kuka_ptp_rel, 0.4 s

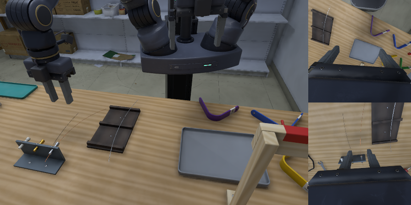R joints 24 27 -6 84 -17 56 -3, 465 -466 157, 5 -1 -100, 33 95 0, 40. L joints -49 43 -11 73 -8 78 42, 438 -81 285, 0 0 -100, 0 100 0, 110. Torso joints 510. Base. Camera 932 -221 483, -78 4 -62, 8 100 -4

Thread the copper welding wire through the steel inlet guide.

END
